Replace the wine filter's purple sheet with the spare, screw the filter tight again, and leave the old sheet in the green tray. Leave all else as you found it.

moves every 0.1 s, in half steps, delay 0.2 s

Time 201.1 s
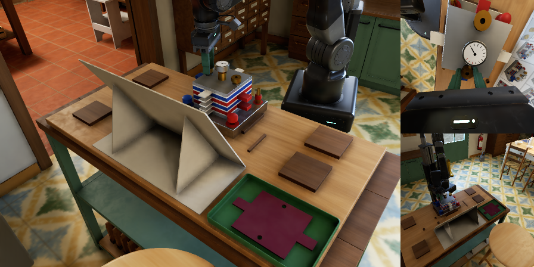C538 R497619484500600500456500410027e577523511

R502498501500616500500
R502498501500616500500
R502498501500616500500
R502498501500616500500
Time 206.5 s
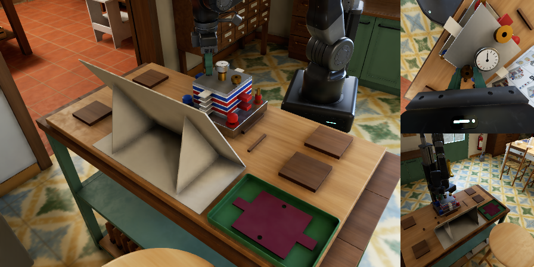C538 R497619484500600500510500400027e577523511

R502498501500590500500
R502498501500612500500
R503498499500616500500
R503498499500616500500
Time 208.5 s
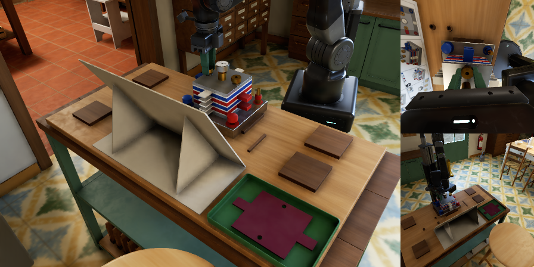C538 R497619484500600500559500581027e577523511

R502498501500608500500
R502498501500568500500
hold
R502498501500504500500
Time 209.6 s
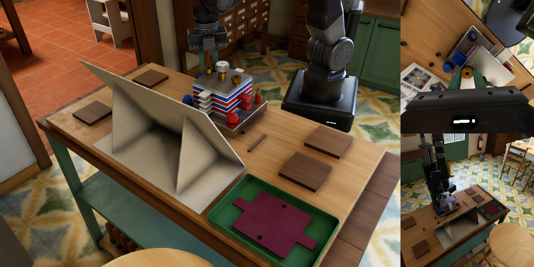C538 R497620484500600500600500510027e577523511

hold
R502498501500492500500
R502490501500452500500
R502480501500410500500
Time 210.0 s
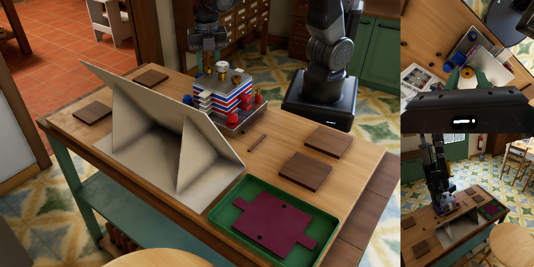C538 R497619484500600500599500510039e577523511

R503468499500388500500
R503460499500384500500
R502458501500384500500
R502462501500384500500
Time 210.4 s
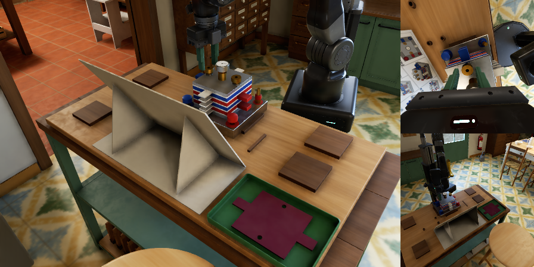C538 R497615484500600500572500569039e578522512

R502476501500384500500
R502488501500384500500
R502496501500386500500
R503498499502386501500
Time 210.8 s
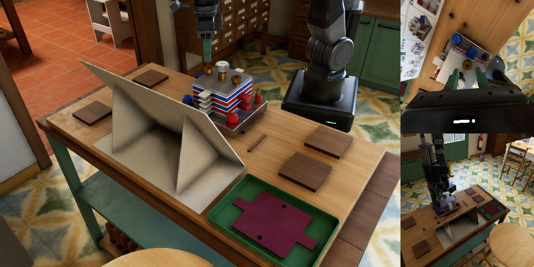C538 R497608484500600500495500600039e580522513

R503500499502384501500
R502500501500384500500
R502500501500384500500
R502498501500384500500
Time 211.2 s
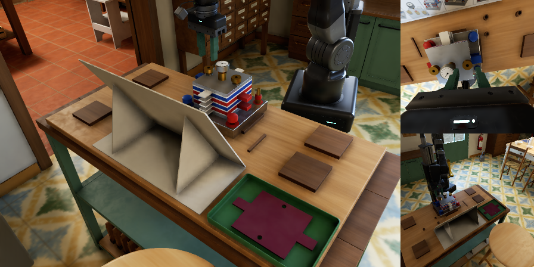C538 R497608484500600500422500562039e581522513

R503500499500384500500
R502506501500384500500
R502518501500384500500
R500528500500384500500
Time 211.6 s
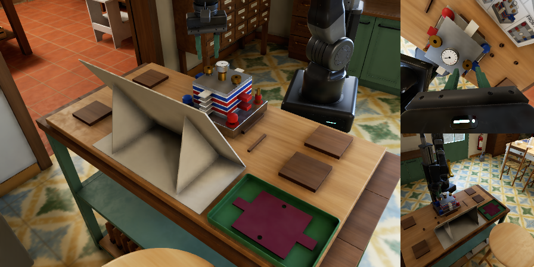C538 R497608484500600500402500481039e580522513

R500538500500384500500
R502540501499384502500
R504534500499384502500
R503522499500392500461
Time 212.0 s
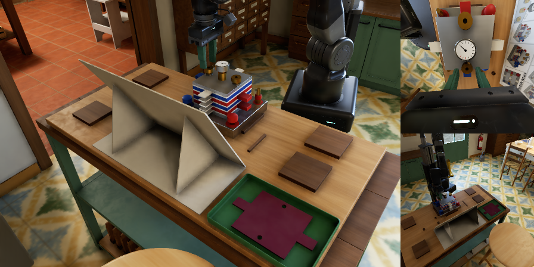C538 R497615484500600500450500413039e578522512

R502512501500432500500
hold
hold
R503498499500500500500
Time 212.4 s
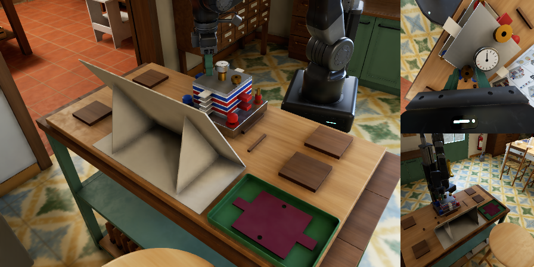C538 R497620484500600500510500400039e577523511

R502498501
R502498501500508500500
R502498501500544500500
R502498501500582500500
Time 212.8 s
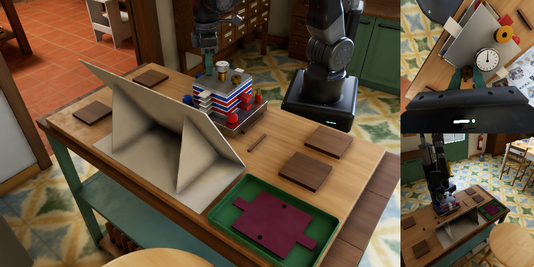C538 R497620484500600500509500400027e577523511

R502498501500602500500
R502498501500606500500
R502498501500606500500
R502498501500606500500
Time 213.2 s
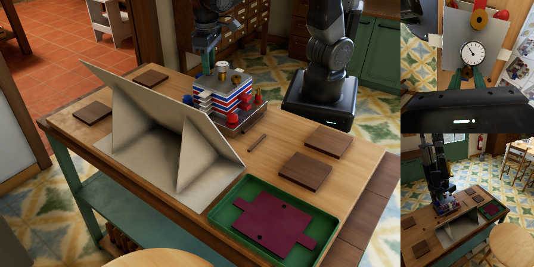C538 R497620484500600500452500413027e577523511

R502498501500606500500
R502498501500606500500
R502498501500606500500
R502498501500606500500
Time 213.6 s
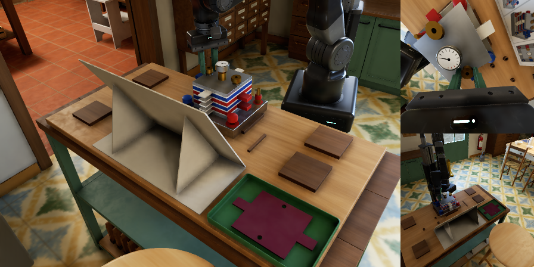C538 R497620484500600500404500472027e577523511

R502498501500606500500
R502498501500608500500
R502498501500608500500
R502498501500608500500
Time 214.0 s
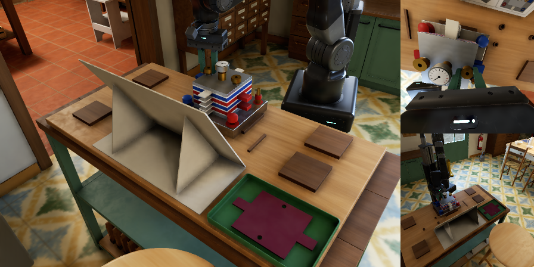C538 R497620484500600500412500548027e577523511

R502498501500608500500
R502498501500600500500
R502498501500564500500
R502498501500526500500
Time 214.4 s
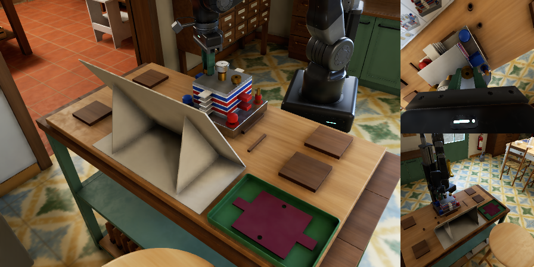C538 R497620484500600500471500596027e577523511

hold
hold
R502498501500504500512
hold
R502498501500502500500
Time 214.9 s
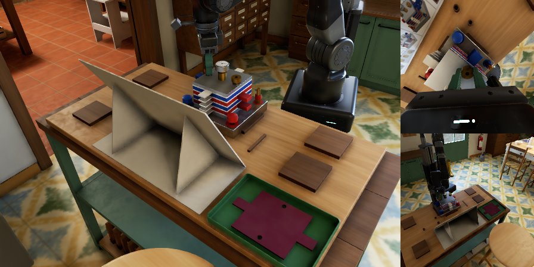C538 R497620484500600500489500599027e577523511

hold
R503496499
R503488499
R502476501
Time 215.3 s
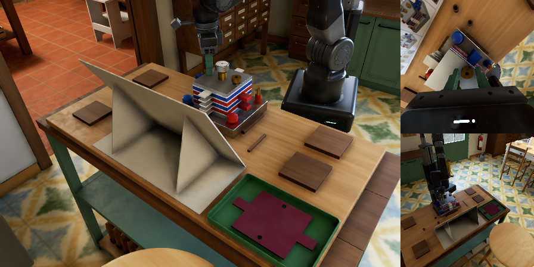C538 R497620484500600500490500599039e577523511

R502454501
R504432502500500500540
R519418506500500500540
R537418514500500500540
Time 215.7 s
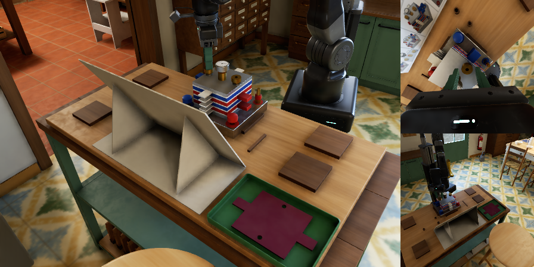C538 R497612484500600500490500600039e579522512

R564432524500500500540
R580450531500500500534
R584468533
R575480529
